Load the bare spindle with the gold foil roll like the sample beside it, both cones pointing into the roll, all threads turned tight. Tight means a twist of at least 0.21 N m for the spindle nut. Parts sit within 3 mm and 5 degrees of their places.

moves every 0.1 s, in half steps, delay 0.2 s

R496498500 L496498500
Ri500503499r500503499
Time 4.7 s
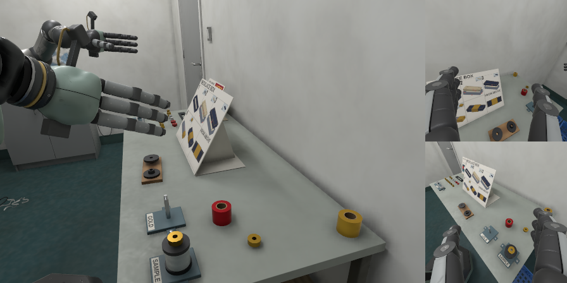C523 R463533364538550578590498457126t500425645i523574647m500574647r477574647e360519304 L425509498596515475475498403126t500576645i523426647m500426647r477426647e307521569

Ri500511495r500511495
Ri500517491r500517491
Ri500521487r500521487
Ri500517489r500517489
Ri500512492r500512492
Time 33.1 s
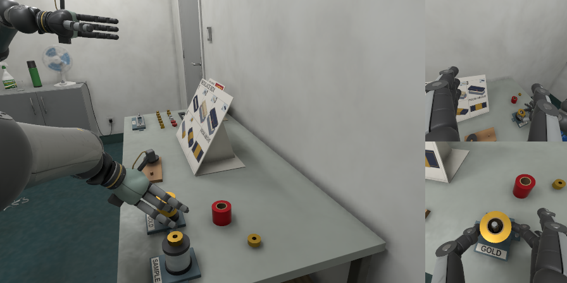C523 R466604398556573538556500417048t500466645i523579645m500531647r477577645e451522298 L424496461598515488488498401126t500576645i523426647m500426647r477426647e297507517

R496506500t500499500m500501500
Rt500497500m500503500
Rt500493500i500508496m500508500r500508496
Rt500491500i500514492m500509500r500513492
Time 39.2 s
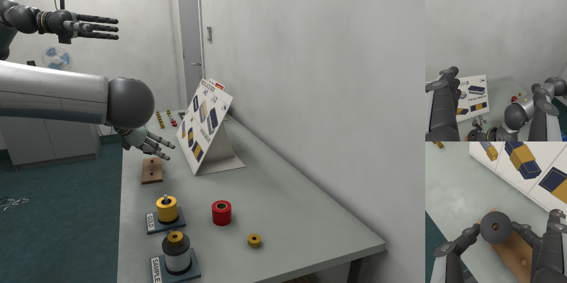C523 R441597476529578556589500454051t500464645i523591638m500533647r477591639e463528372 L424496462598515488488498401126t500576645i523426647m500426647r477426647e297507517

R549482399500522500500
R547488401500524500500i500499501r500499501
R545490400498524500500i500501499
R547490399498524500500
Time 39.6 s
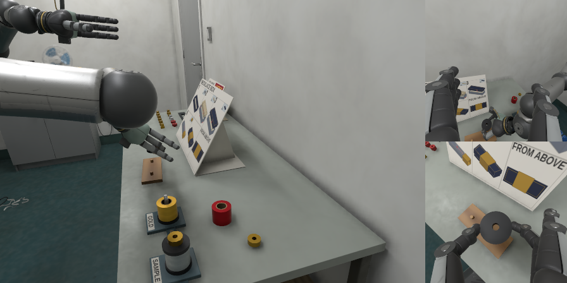C523 R451592455537578551581500441051t500464645i523587641m500533647r477590640e467525356 L424496462598515488488498401126t500576645i523426647m500426647r477426647e297507517

R547490399500524500500
R545492400500522500500
R547496399498522500500
R547500401498520500500e486480408
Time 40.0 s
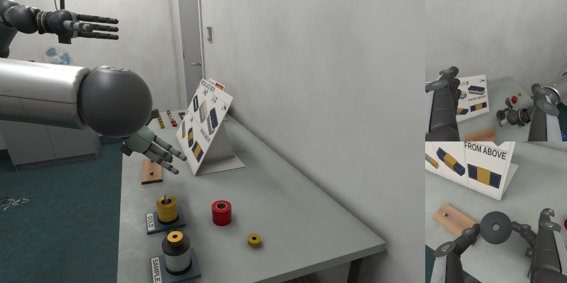C523 R463590431546578542567500426051t500464645i523585643m500533647r477588640e467522337 L424496462598515488488498401126t500576645i523426647m500426647r477426647e297507517

R544502408500518500500e478482407
R534504425500512500500e475488419
R524506448500506500500e478490439
R511504475
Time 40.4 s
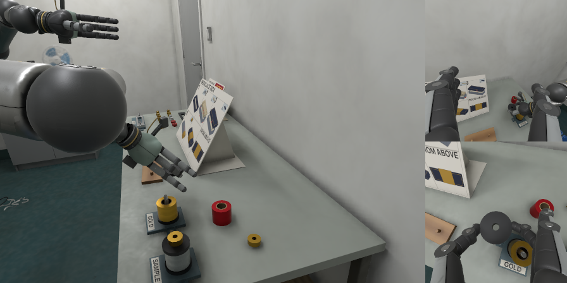C523 R472590413551578536558500418051t500464645i523584643m500533647r477588640e462518317 L424496462598515488488498401126t500576645i523426647m500426647r477426647e297507517

R501500492
hold
hold
R498498500
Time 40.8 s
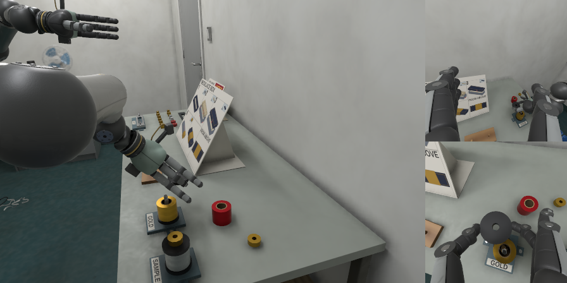C523 R474591408551578535556500417051t500464645i523584643m500533647r477588640e461517312 L424496462598515488488498401126t500576645i523426647m500426647r477426647e297507517

hold
hold
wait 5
R496498502
hold
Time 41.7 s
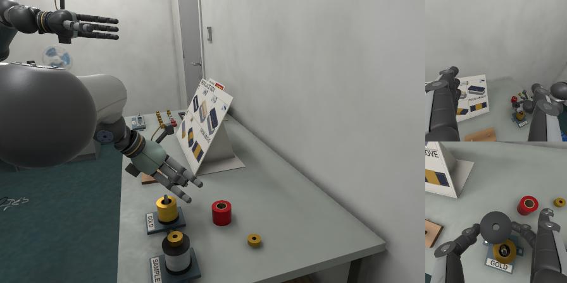C523 R474591408551578535556500417051t500464645i523584643m500533647r477588640e461517312 L424496462598515488488498401126t500576645i523426647m500426647r477426647e297507517

hold
hold
R482502482
R468506464
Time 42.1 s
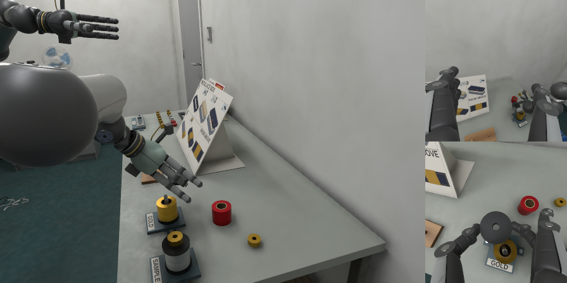C523 R474591408551578535556500417051t500464645i523584643m500533647r477588640e461517313 L424496462598515488488498401126t500576645i523426647m500426647r477426647e297507517

R464506458
R468506462
R477510475
R485512486
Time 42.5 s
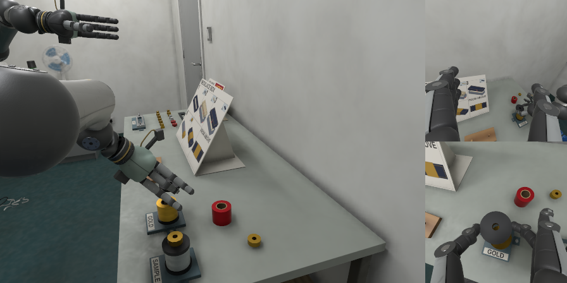C523 R467593399552578535556500417051t500464645i523584643m500533647r477588640e457517306 L424496461598515488488498401126t500576645i523426647m500426647r477426647e297507517

R492516495
R498522498t500511498i500503498m500484496
R498524500t500504499i500501499m500494499
R498522500t500499500i500501500m500501500
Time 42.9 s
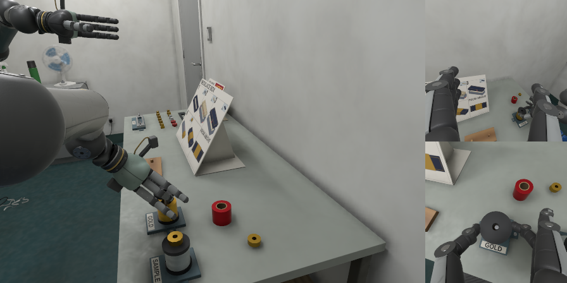C523 R466597398551578535556500417051t500464645i523584643m500533647r477588640e456517304 L424496462598515488488498401126t500576645i523426647m500426647r477426647e297508517

R496520500
R498514498500500498500t500499500i500502499
R498508498t500499500m500501500
Rt500497500i500504498m500503500r500503498
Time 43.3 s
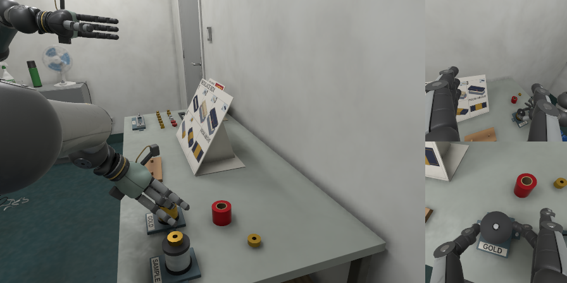C523 R466602398552578535556500417055t500462645i523585643m500535647r477588640e456519303 L424496462598515488488498401126t500576645i523426647m500426647r477426647e297507517

R498498500t500492500i500508495m500507500r500506495
Rt500490500i500507496m500510500r500507495
Rt500493500i500511492m500508500
Ri500507495m500504500r500511491
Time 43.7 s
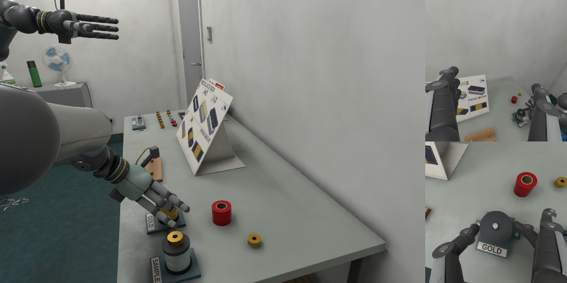C523 R466602398552578535556500417066t500457645i523589640m500541647r477592638e456519303 L424496462598515488488498401126t500576645i523426647m500426647r477426647e297507517

Ri500508494r500508493
R498490500i500507494r500507494e504490504 L496490500e500492500
R498476500e504476504 L496476500e500478500
R498460500e502468504 L496462500e502466500
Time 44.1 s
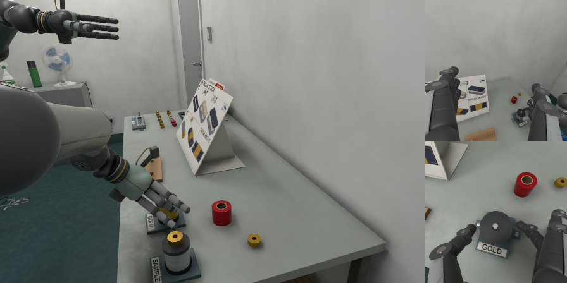C523 R466601398552578535556500417073t500454645i523598633m500545647r477599632e456518303 L424495462598515488488498401126t500576645i523426647m500426647r477426647e297507517

R496454500i500504496e504466504 L496454498e504462500
R496456500e504466504 L498456498e504462500
R498462500e502466504 L498462500e502464500
R498466500i500503498e502466504 L498466500e500468500
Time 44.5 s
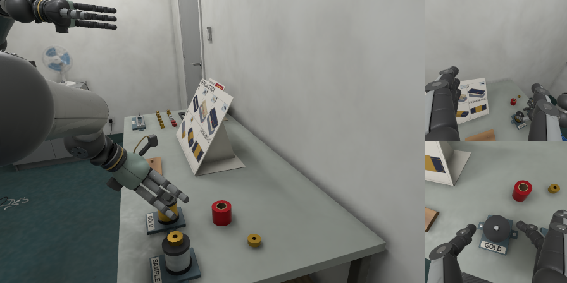C523 R466592398552578535556500417073t500454645i523600632m500545647r477602629e456510304 L424486461598515488488498401126t500576645i523426647m500426647r477426647e298498517

R498462500e502464504 L496462500e500468500
R498464500i500503497e502466502 L496464500e500468500
R498464498e500466502 L496464500e498468502
R498464498i500501499e502466502 L496464500e500468500
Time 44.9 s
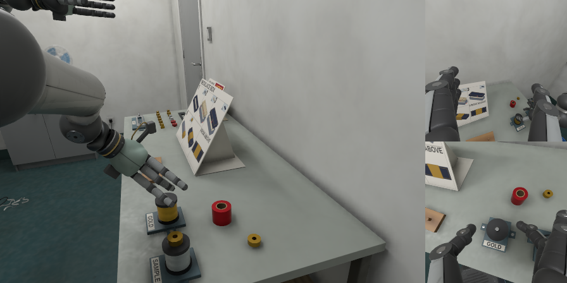C523 R466585398552578535556500417073t500454645i523602630m500545647r477603629e456502304 L424478462598515488488498401126t500576645i523426647m500426647r477426647e298491517

R498468500e502470504 L496468500e500470500
R498468500e500470502 L496468500e500472502
R498464500e502468502 L498464500e502468500
R498468500e502470504 L496468498e502470500
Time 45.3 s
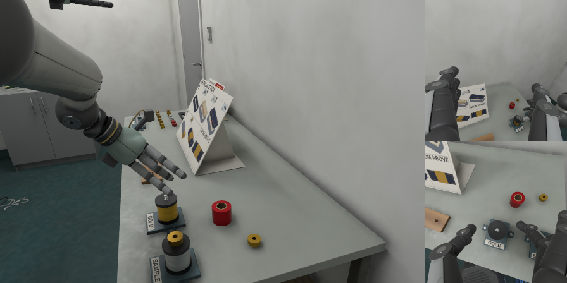C523 R466577398552578535556500417073t500454645i523603629m500545647r477603629e456495304 L424471462598515488488498401126t500576645i523426647m500426647r477426647e298483517

R498472500e502472502 L496472498e500474500
R498480500e500474502 L496480500e498480500
Re500482502 Le496490500
hold
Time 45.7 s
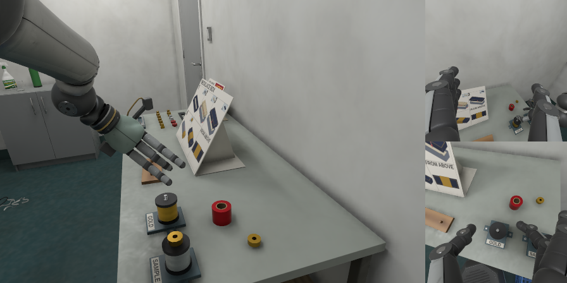C523 R466572398552578535556500417073t500454645i523603629m500545647r477603629e456488304 L424465461598515488488498401126t500576645i523426647m500426647r477426647e298477517

hold
hold
hold
R519508488505514511500t500503500m500497500
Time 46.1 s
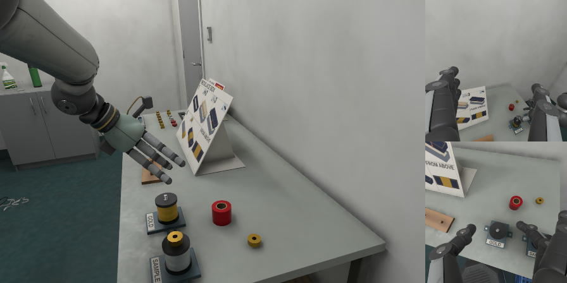C523 R466572398552578535556500417073t500454645i523603629m500545647r477603629e456488304 L424466462598515488488498401126t500576645i523426647m500426647r477426647e297477517

R543522478510530523500t500506500m500494500
R566532471514546536500t500510500m500491500
R580540464517560544500t500511500m500489500
R585544461517570548500t500503500i500499501m500495499
